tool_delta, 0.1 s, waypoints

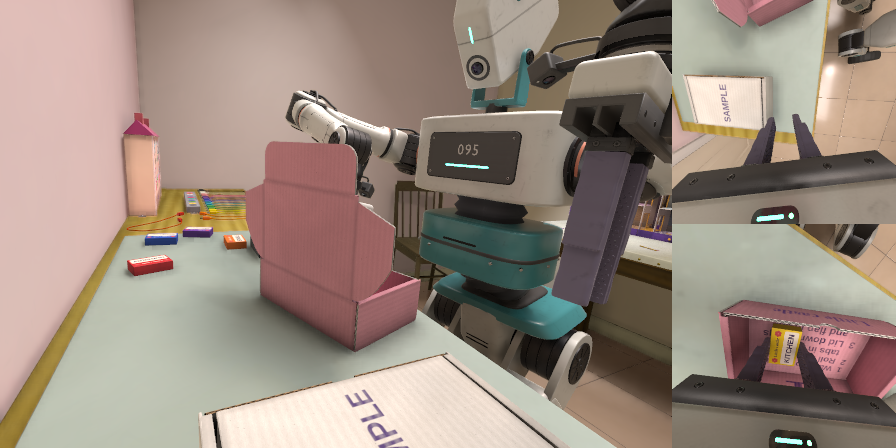R -15 245 580, -15 98 -15, 70 0 -72, 48. L 213 100 271, -14 98 -10, 81 17 56, 32. Base. Camera 1072, 1 21 98, 100 -6 0

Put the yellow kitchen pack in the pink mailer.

R500500499500500500520 L500500501 B500500500
